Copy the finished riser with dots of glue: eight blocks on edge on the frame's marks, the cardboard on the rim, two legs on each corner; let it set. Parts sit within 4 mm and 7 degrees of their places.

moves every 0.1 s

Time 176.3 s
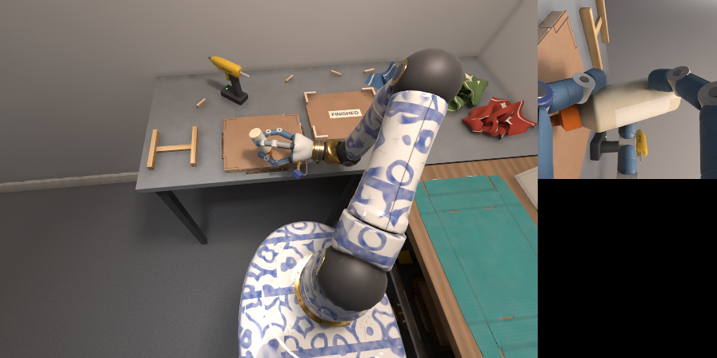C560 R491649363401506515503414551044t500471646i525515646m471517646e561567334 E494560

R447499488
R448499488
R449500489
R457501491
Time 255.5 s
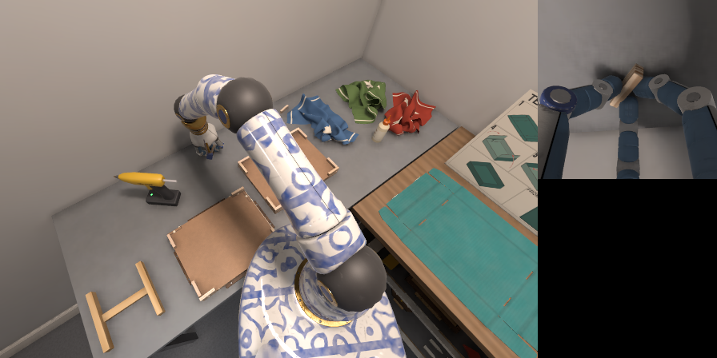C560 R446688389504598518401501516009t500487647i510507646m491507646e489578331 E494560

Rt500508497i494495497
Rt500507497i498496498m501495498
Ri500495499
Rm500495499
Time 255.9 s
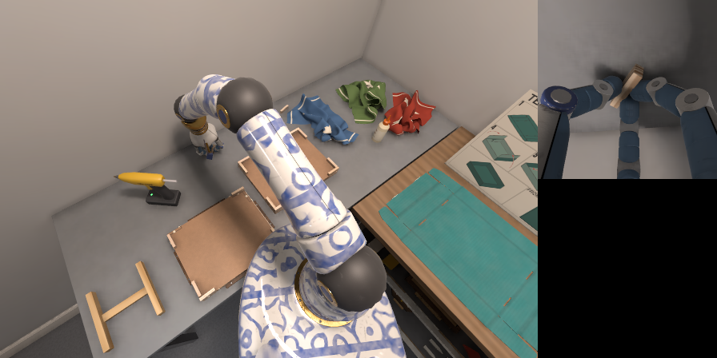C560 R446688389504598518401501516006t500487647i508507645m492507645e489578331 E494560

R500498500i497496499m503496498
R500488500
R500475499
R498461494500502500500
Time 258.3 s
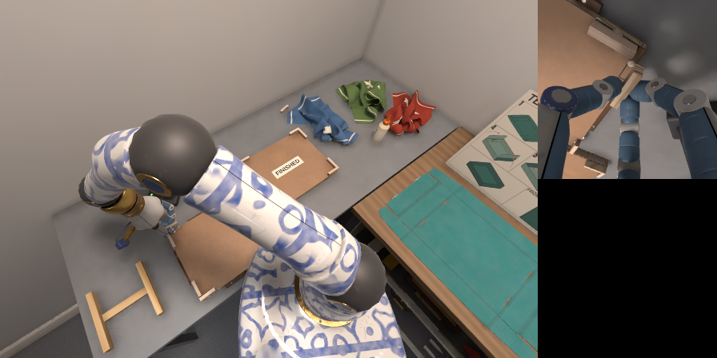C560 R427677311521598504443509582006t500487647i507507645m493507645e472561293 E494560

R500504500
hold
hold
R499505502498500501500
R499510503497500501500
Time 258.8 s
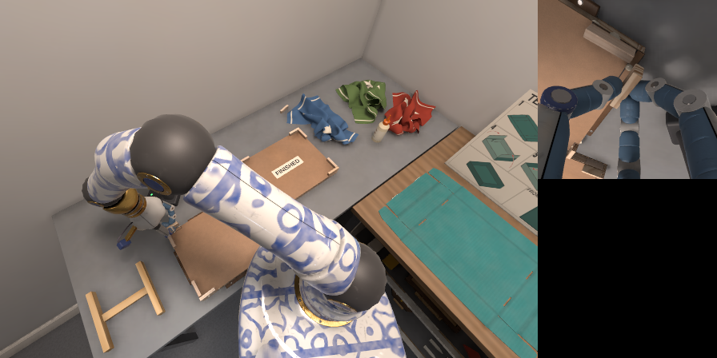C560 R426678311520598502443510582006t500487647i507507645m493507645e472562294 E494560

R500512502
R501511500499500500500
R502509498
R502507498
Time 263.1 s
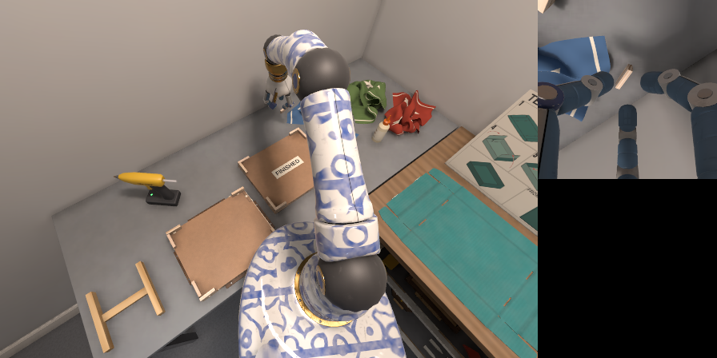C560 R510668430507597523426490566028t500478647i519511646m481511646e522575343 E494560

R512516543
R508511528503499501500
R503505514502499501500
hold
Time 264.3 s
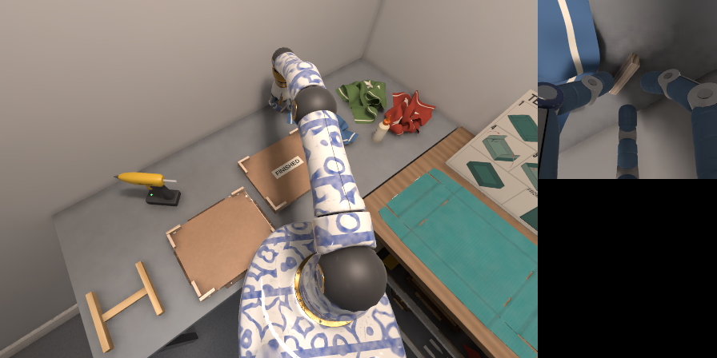C560 R514685443506596526424487564028t500478647i519511646m481511646e524600351 E494560

R500510500
hold
hold
Rt500503500i498499500m502499500
Rt500505500i496498500m503498500
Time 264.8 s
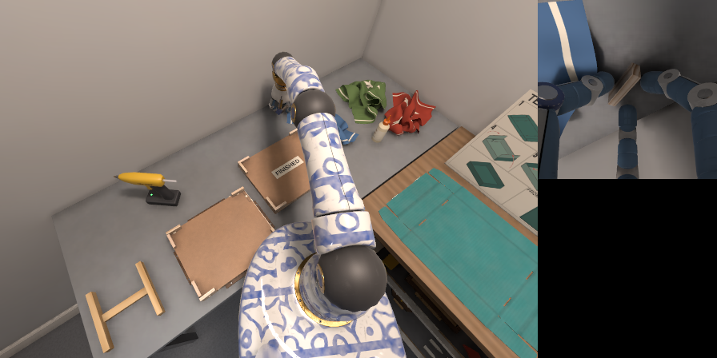C560 R514687443506596526424487564027t500478647i519511646m481511646e524602351 E494560

Rt500505500i496498500m503498500
Rt500505500i496498500m504498500
Rt500505500i496498500m504498500
Rt500505500i496498500m504498500
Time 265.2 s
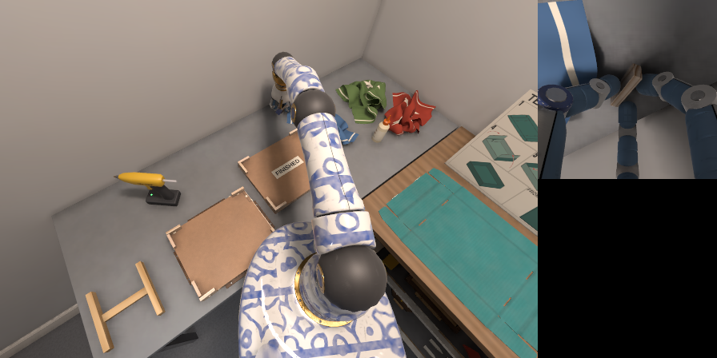C560 R514687443506596526424487564017t500485647i514508647m485509646e524602351 E494560

Rt500505500i496497500m504497500
Rt500501499i499499499m500499499
Rt500504497i495497497m504497497
Rt500506496i493495495m506496496
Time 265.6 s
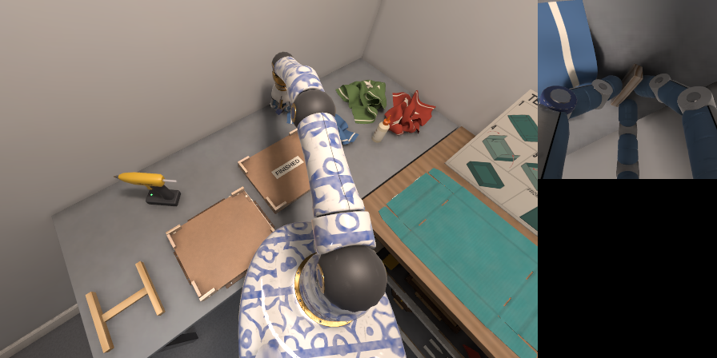C560 R514687443506596526424487564013t500486647i512508646m487508646e524602351 E494560

Ri495496497
Rm503496499
Ri500496500m500496500
hold
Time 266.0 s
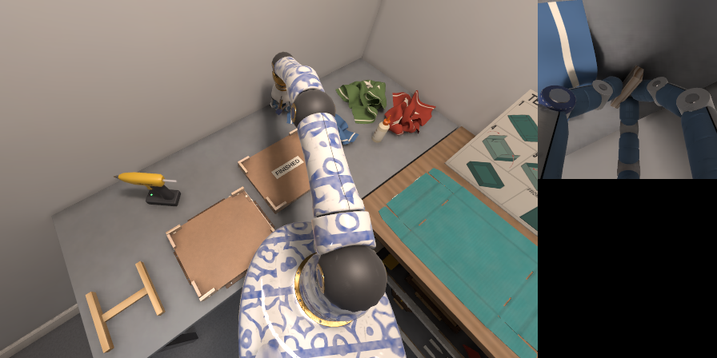C560 R514687443506596526424487564008t500487646i509507645m491508645e524602351 E494560

hold
R500488500
R500477498i500495499
R498472493500503500500
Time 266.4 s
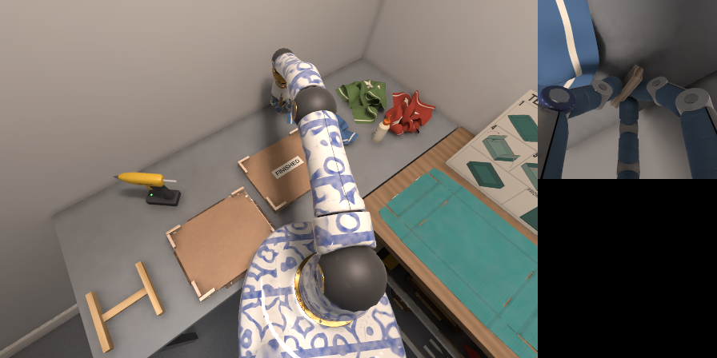C560 R514683443506596526424487564008t500487646i509507645m491507645e524598350 E494560

R495475485499508500500
R490483473497515500500i501495499m498496500
R485491460496521500500
R481495448496528500500
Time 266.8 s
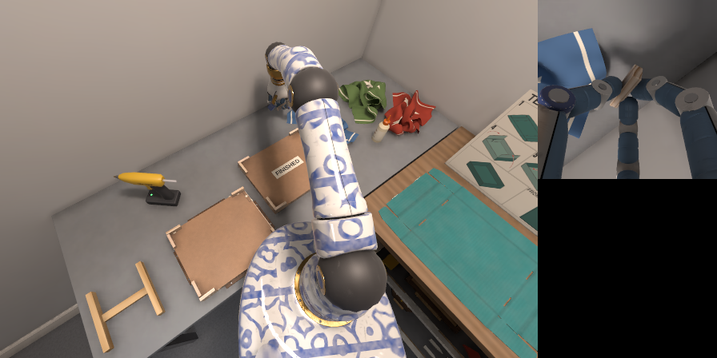C560 R510676432510597522438489578008t500486646i509506645m490507645e520583345 E494560

R478495439495533500500
R477495435495535500500
R477496435494535500500
R478496436494535500500
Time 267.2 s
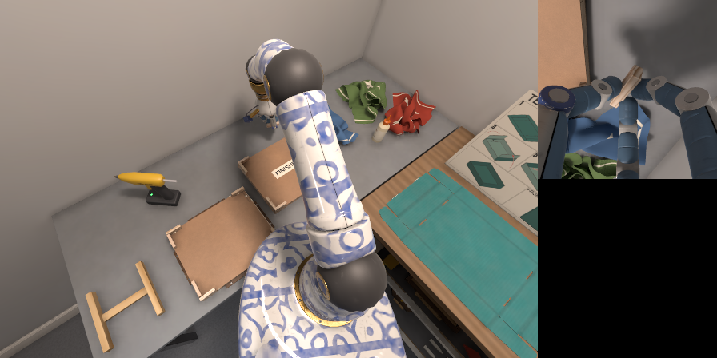C560 R502674406517598510482494598008t500486646i509506645m490507645e508568335 E494560

R478496436494535500500
R477496436494535500500
R477496435494535500500
R477496435494535500500
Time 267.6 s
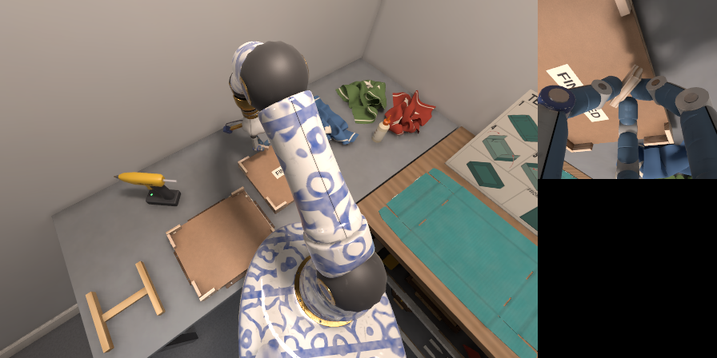C560 R493672379518598494531501595008t500486646i509506645m490507645e501558323 E494560

R477496436494535501500
R478496439494533501500
R480497444494531500500
R484502456495525500500
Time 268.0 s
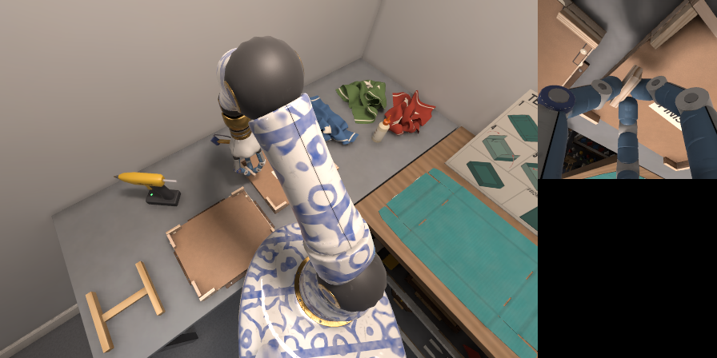C560 R484671353511597480571506570008t500486646i509506645m490507645e498551313 E494560

R488508469497517501500
R493514482498510501500
R497517492499505500500
R499512497
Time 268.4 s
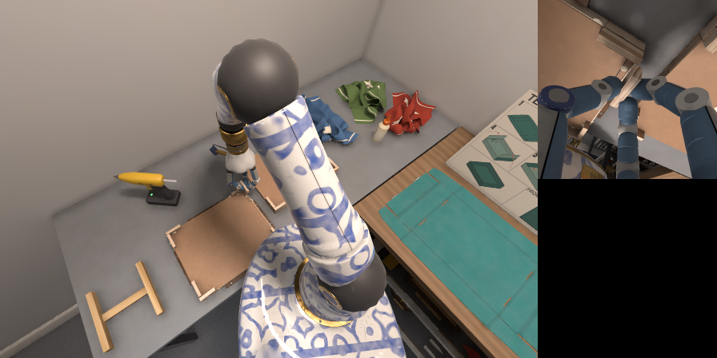C560 R481676343507597476582508556008t500486646i509506645m490507645e496552312 E494560

Rt500508497i502496500
R500500500
hold
hold
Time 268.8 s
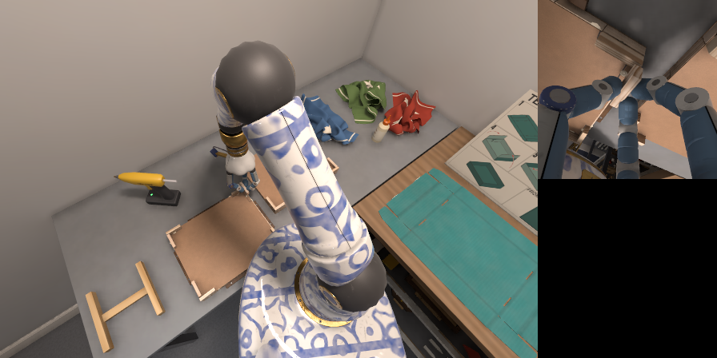C560 R481677343507597476582508556008t500486647i509506645m490507645e496552313 E494560

hold
R505503493500500499500
R509506488
R507510490501500499500
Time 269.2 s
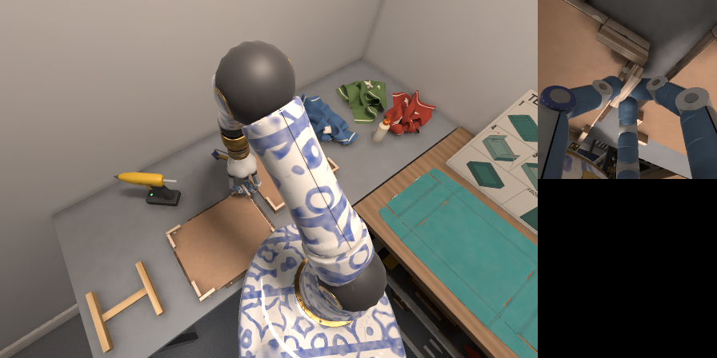C560 R483678341508597475582508556008t500486647i509506645m490507645e496552312 E494560

R503512496
R500513500
R499510502
R499505502
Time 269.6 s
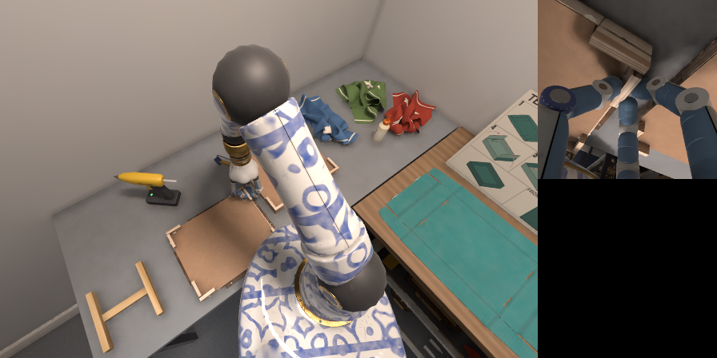C560 R483683340508597476582507556008t500486647i509506645m490507645e494554314 E494560

Rt500506497i501497499
Rt500502499i500499500m500499500
Rt500499500i501500500m499500500
Rt500499500i502501500m499501500
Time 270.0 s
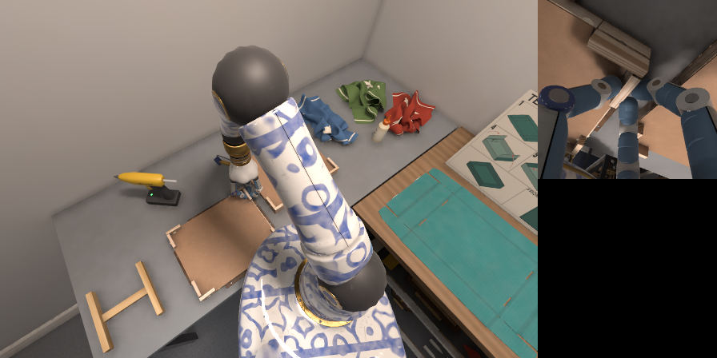C560 R483683340508597476582507556010t500485647i509507645m490507645e494555314 E494560

Rt500498500i503501500m498501500
Rt500498499i503501500m497501500
Rt500494500i506503501m494503501
Rt500494500i507503501m493503501
hold
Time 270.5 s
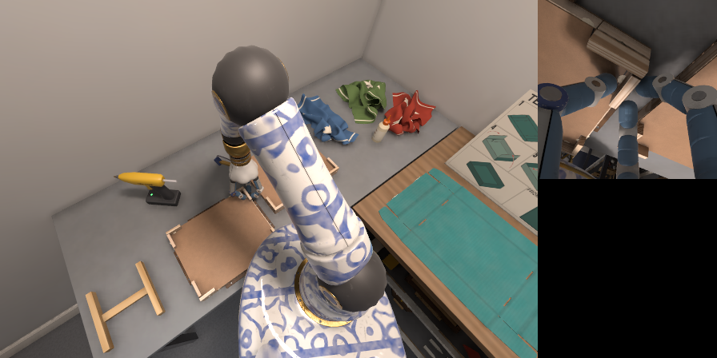C560 R483684340508597476582507556021t500480647i515510646m485510646e494555314 E494560

Ri504501501
hold
hold
R499487500
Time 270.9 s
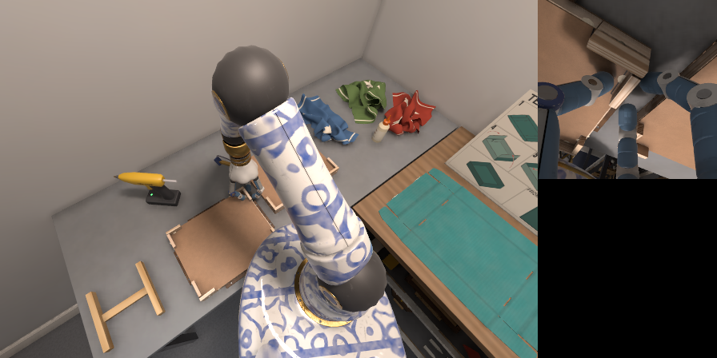C560 R483683340508597476582507556027t500478647i519511647m482511646e494555314 E494560

R498474502t500498500i503502500m497501501
R494467507503498501500t500492500i508504500m492504501
R488467515507495503500i507504500
R479469525511492505500m494503500
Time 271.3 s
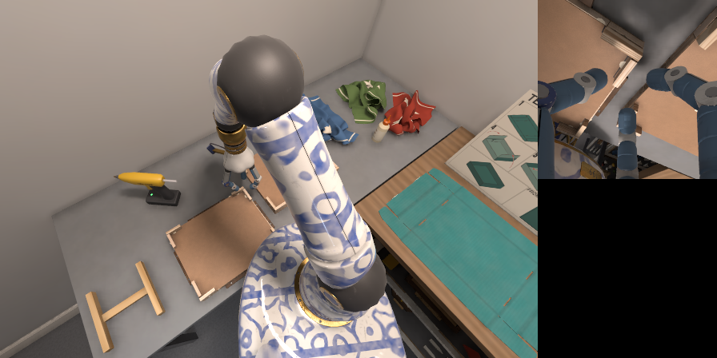C560 R479670345506598483579505561041t500471647i525514647m475514647e498548308 E494560

R474473532513490507500
R476481529512491506500i501501500
R483487520509494504500
R492493510505497502500
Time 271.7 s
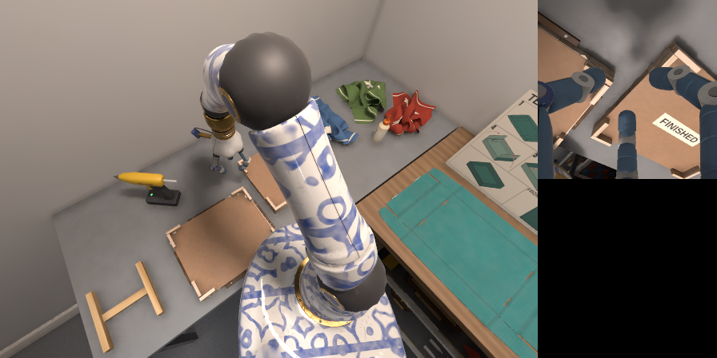C560 R470663356500600498572501569044t500470647i526515647m474515647e499545305 E494560

hold
R500500501
hold
B499499500
B493496500
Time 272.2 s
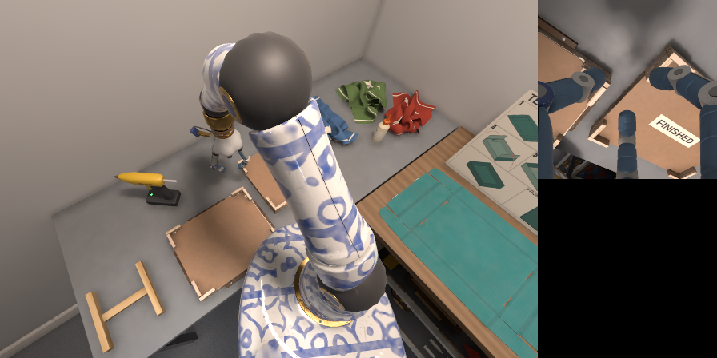C560 R470662356500600499572501570044t500470647i526515647m473515647e499545304 E494560

B482490500
B470483500
B462478500
B461477500
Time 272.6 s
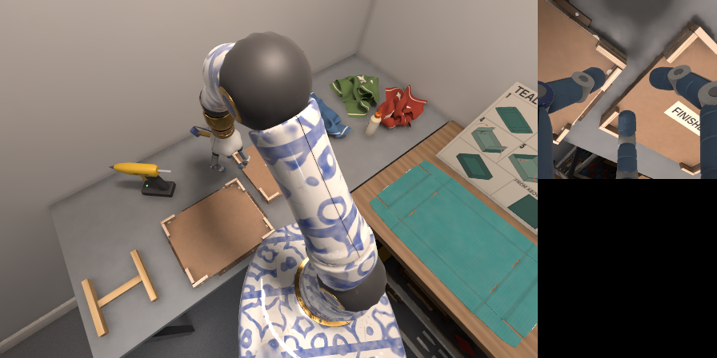C560 R470662356500600499572501570044t500470647i526515647m473515647e499545304 E494560

B465480500
B475486500
B488493500
hold
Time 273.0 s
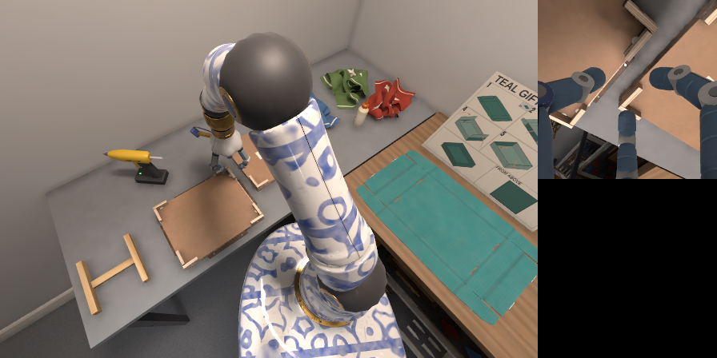C560 R470662357499600499572501570044t500470647i526515647m473515647e499545305 E494560

hold
hold
hold
hold
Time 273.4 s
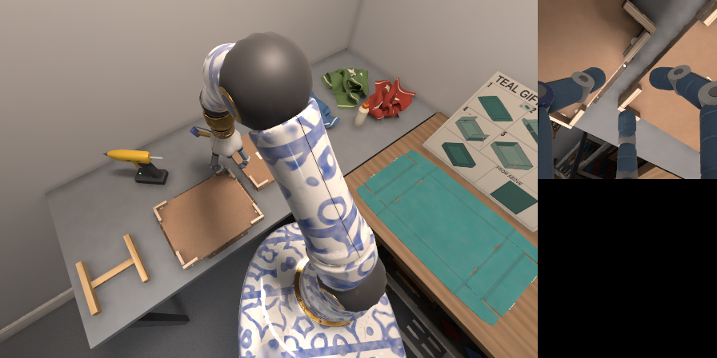C560 R470662356500600499572501570044t500470647i526515647m473515647e499545304 E494560

R500500500
hold
hold
hold
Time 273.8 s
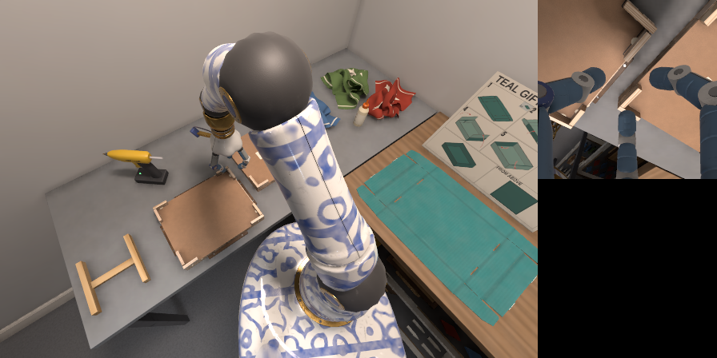C560 R470662356500600499572501570044t500470647i526515647m473515647e499545304 E494560

hold
hold
hold
hold
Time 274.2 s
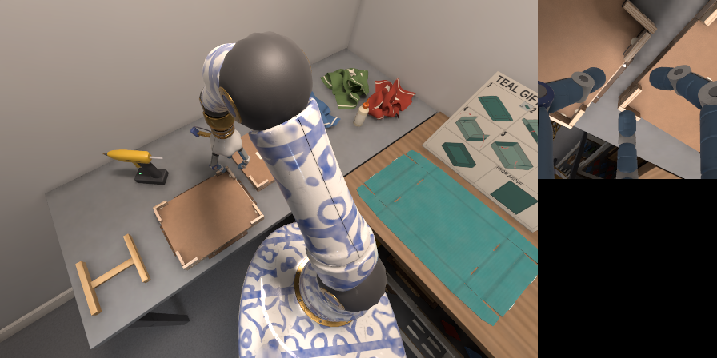C560 R470662356500600499572501570044t500470647i526515647m473515647e499545304 E494560

hold
hold
hold
hold
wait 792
done
